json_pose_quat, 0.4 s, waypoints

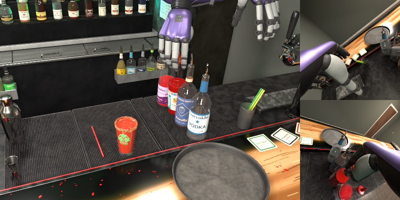R 644 -358 283, 5 6 -100, 80 -59 0, 9, tips 30 61 216, 36 87 216, 6 106 221, -22 93 213, -48 96 191. L 663 -41 427, 0 0 -100, -100 0 0, 168, tips 26 18 216, 37 -182 218, 7 -183 219, -22 -184 213, -49 -181 180. Camera 1722 -982 865, -77 34 -54, 37 93 5
{"right": {"position": [0.644, -0.358, 0.283], "rotation": [0.017, -0.892, -0.450, -0.037], "gripper": 0.009, "thumb": [0.030, 0.061, 0.216], "index": [0.036, 0.087, 0.216], "middle": [0.006, 0.106, 0.221], "ring": [-0.022, 0.093, 0.213], "little": [-0.048, 0.096, 0.191]}, "left": {"position": [0.663, -0.041, 0.427], "rotation": [0.000, -0.707, 0.707, 0.000], "gripper": 0.168, "thumb": [0.026, 0.018, 0.216], "index": [0.037, -0.182, 0.218], "middle": [0.007, -0.183, 0.219], "ring": [-0.022, -0.184, 0.213], "little": [-0.049, -0.181, 0.180]}}

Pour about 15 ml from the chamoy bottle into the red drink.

{"right": {"position": [0.640, -0.358, 0.280], "gripper": 0.019, "thumb": [0.030, 0.056, 0.215], "index": [0.036, 0.094, 0.216], "middle": [0.006, 0.111, 0.221], "ring": [-0.022, 0.101, 0.213], "little": [-0.048, 0.104, 0.191]}, "left": {"position": [0.662, -0.041, 0.427]}}
